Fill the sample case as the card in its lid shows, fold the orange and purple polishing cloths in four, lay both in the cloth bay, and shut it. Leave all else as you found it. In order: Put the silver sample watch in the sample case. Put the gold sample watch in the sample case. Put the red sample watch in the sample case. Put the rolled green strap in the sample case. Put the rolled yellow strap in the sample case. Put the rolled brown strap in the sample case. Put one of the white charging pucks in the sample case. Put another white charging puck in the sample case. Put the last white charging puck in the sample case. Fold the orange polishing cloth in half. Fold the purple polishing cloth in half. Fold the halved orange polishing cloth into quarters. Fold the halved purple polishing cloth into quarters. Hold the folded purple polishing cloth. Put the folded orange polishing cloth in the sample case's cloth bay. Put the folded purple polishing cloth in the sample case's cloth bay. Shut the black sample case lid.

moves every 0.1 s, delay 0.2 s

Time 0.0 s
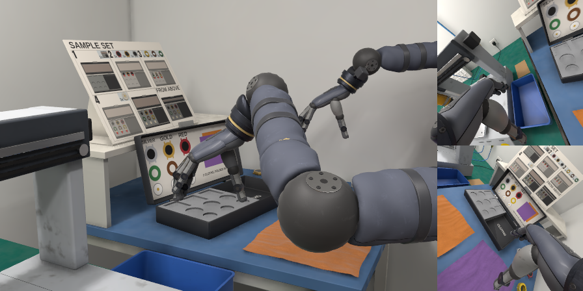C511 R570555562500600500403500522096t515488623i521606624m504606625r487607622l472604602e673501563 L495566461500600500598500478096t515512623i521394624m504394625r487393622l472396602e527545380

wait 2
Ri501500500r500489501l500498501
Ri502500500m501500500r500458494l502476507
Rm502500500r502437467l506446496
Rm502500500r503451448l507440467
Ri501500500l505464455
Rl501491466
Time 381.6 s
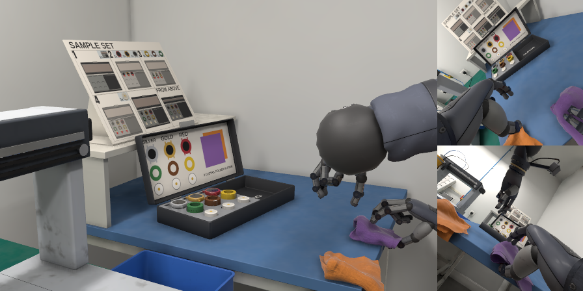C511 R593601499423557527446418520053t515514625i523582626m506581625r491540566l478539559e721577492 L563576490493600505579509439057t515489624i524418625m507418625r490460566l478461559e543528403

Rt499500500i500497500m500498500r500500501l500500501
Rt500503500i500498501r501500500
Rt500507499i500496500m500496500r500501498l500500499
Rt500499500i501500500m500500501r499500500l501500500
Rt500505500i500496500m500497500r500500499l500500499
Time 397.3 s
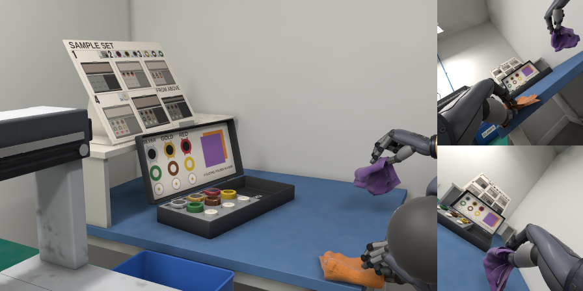C511 R601569540444571543444429543000t515538626i523552626m506551627r490543556l478542551e721566515 L573602457451557565535582455002t515463625i524447626m506444626r490460566l479461560e557550369

Lt500492499m500506499
Lt500496499m500507499
Lt501490497i499504499m500504498
Lt501482495i498507498m499507496r500500498l500500498
Lt502476491i497509496m499510494r500500497
Lt502475491i496511496r500500497l501500497
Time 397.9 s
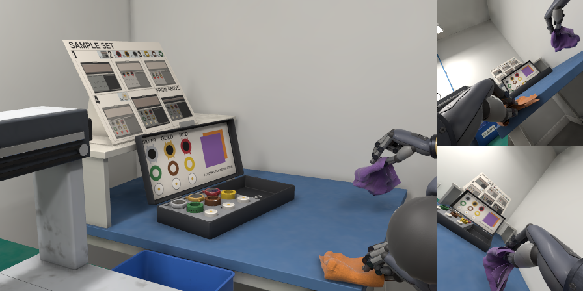C511 R601569540444571543444429543000t515538626i523552626m506551627r490543556l478542551e721566515 L573602457451557565535582455000t515464626i525450626m507447627r490460566l479461560e557550369

Lm498511494r500500497
Lr500500497l501499497
Lr500500497
Lr500500497l500500498
Lr500500497l500500498
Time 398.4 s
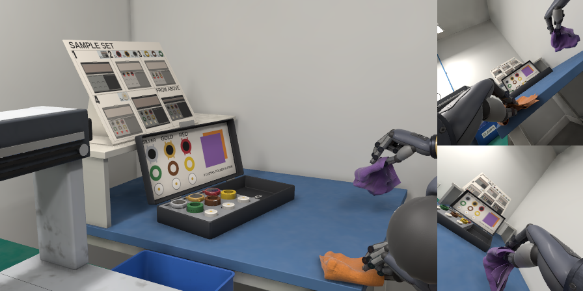C511 R601569540444571543444429543000t515538626i523552626m506551627r490543556l478542551e721566515 L573602457451557565535582455000t514463626i525451625m506447626r490460561l479460555e557550369

L500499500l500500498
L499494500r500499498l500499498
L497489501
L495485503r499499499l500499499
L494483504r499499499l500499499
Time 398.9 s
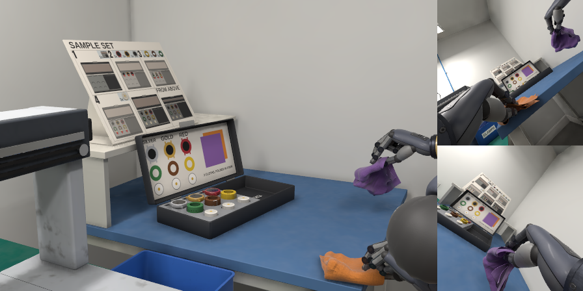C511 R601569540444571543444429543000t515538626i523552626m506551627r490543556l478542551e721566515 L572601457451557565535582455000t514463626i525451625m506447626r491459558l479460552e556548368

L494482506499500500500e493489500
L494483507r500499499
L494486508499500499500r500499499
L495489507
L497493504
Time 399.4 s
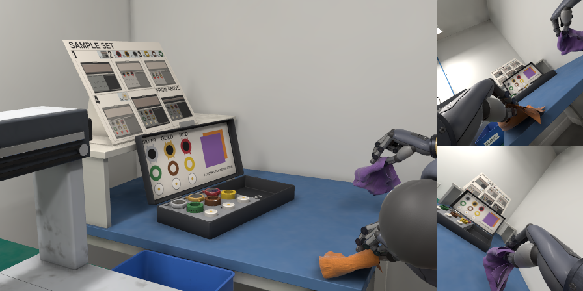C511 R601569540444571543444429543000t515538626i523552626m506551627r490543556l478542551e721566515 L569592460451558565535581454000t514463626i525451625m506447626r490458556l478458551e553543368

hold
Lr500499500
hold
hold
hold
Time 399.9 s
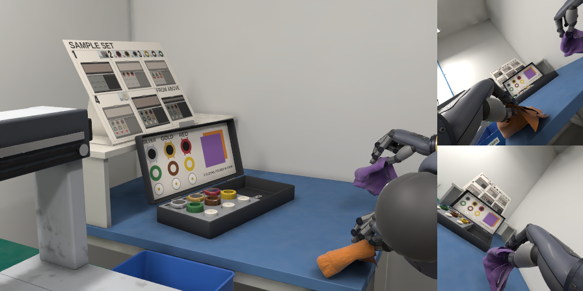C511 R601569540444571543444429543000t515538626i523552626m506551627r490543556l478542551e721566515 L568590461451559564536581453000t514463626i525451625m506447626r490457556l478458551e552542367

hold
R504500503500501500500 L496493504500501500500
R509500506500502500500 L492486507499502500500
R513500509500503500500 L490481510499503499500
R514500510500504500500 L490479512499504499500
R516500511500505500500 L489478514499504499500
R517500511500505500500 L487479516499504499500e491482501
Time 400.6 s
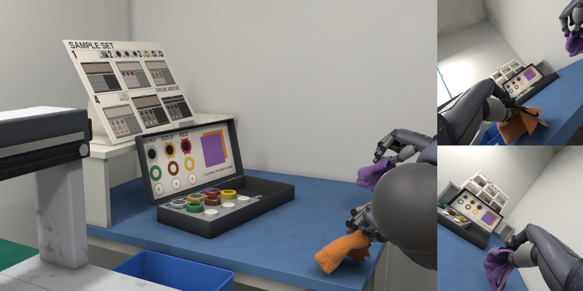C511 R605569543445571545445429545000t515538626i523552626m506551627r490543556l478542551e725565515 L565584465454560565535580451000t514463626i525451625m506447626r490457556l478458551e550537366

R518500512500506500500 L487480518499505499500
R518500513500506500500 L487481521499505500500
R518500513500505500500 L488482523499505500500
R518500513500505500500e513493502 L489483524499506499500
R518500512500506500500e512493502 L489486525499506499500
